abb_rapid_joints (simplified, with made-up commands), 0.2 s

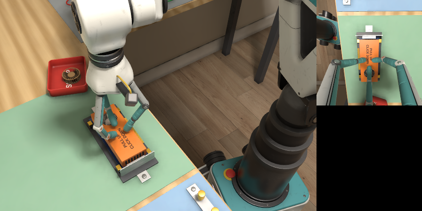R joints 87 32 -77 130 88 -101 110, 458 -20 58, 0 1 -100, 97 -22 0, 20, tips 0 -17 198, 14 8 198, -14 8 198. Torso joints 251. Camera 488 399 630, -18 -61 -77, -96 27 0
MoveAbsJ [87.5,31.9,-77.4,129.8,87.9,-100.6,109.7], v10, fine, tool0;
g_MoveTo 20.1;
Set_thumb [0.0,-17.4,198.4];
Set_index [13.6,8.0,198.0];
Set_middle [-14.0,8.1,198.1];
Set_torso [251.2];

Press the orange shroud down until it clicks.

MoveAbsJ [87.2,31.9,-77.6,129.8,87.5,-100.4,109.6], v10, fine, tool0;
g_MoveTo 13.6;
Set_thumb [0.0,-11.4,197.3];
Set_index [7.6,4.0,196.0];
Set_middle [-7.0,4.1,196.1];
